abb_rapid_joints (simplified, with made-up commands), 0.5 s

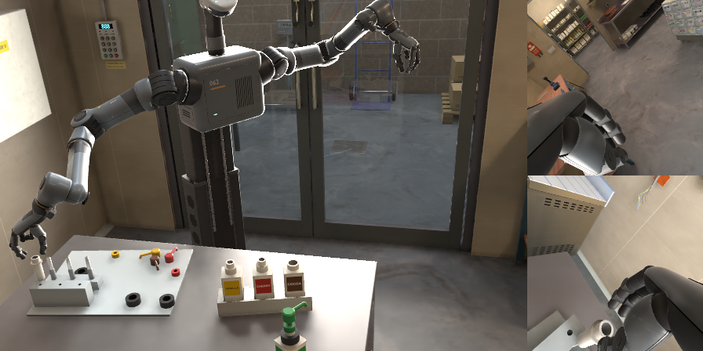R joints -46 55 29 97 29 -79 99, 162 -761 1047, 0 0 -100, -42 -91 0, 38, tips 16 20 124, 26 74 125, 6 74 125, -13 40 66. L joints -25 81 54 118 74 -91 37, 426 538 1379, 0 0 -100, -90 -44 0, 5, tips 17 -36 124, 24 -57 125, 6 -57 125, -13 -40 67. Torso joints 856. Base. Camera 1709 -929 1906, -75 49 -43, 57 82 -7
T_ROB_R: MoveAbsJ [-46.3,55.0,29.3,97.3,29.4,-79.1,99.1], v10, fine, tool0;
T_ROB_R: g_MoveTo 37.9;
T_ROB_R: Set_thumb [16.3,19.7,123.9];
T_ROB_R: Set_index [26.0,73.8,124.8];
T_ROB_R: Set_middle [5.6,74.3,124.7];
T_ROB_R: Set_ring [-13.1,40.1,66.3];
T_ROB_L: MoveAbsJ [-25.4,80.5,54.0,118.4,73.8,-90.8,36.7], v10, fine, tool0;
T_ROB_L: g_MoveTo 4.8;
T_ROB_L: Set_thumb [17.1,-36.0,123.6];
T_ROB_L: Set_index [24.4,-57.4,124.9];
T_ROB_L: Set_middle [5.6,-57.3,124.7];
T_ROB_L: Set_ring [-13.1,-40.3,66.7];
Set_torso [856.3];
Set_base [0.0,0.0,0.0];

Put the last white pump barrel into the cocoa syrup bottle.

T_ROB_R: MoveAbsJ [-44.5,54.1,26.2,95.1,27.4,-77.0,100.1], v50, fine, tool0;
T_ROB_R: g_MoveTo 38.2;
T_ROB_R: Set_thumb [16.2,19.0,123.9];
T_ROB_R: Set_index [26.1,73.8,124.8];
T_ROB_R: Set_middle [5.6,74.6,124.7];
T_ROB_R: Set_ring [-13.3,40.2,65.8];
T_ROB_L: g_MoveTo 4.9;
T_ROB_L: Set_thumb [17.2,-36.0,123.6];
T_ROB_L: Set_index [24.4,-56.9,124.8];
T_ROB_L: Set_middle [5.6,-57.7,124.9];
T_ROB_L: Set_ring [-13.1,-40.6,67.0];
